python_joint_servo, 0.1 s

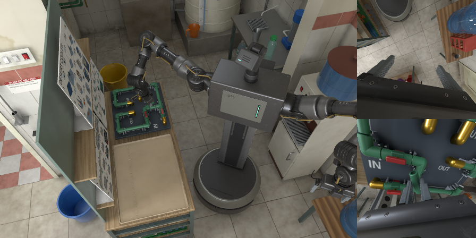R joints 70 119 -108 122 -67 -8 -62, 47 -600 111, -22 3 -98, -46 -89 8, 19. L joints -20 133 24 115 -68 34 138, 419 446 399, 0 0 -100, 0 100 0, 110. Torso joints 819. Camera 1038 70 1549, -53 -25 -81, -38 92 -3
right.servo_j([1.228, 2.071, -1.888, 2.130, -1.174, -0.142, -1.075])
right.gripper.move(0.019)
left.servo_j([-0.350, 2.317, 0.412, 2.007, -1.195, 0.598, 2.413])
left.gripper.move(0.110)
torso.move(0.819)

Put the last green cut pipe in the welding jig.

right.servo_j([1.240, 2.149, -1.939, 2.023, -1.153, -0.132, -1.127])
right.gripper.move(0.009)
left.servo_j([-0.352, 2.318, 0.413, 2.007, -1.193, 0.596, 2.414])
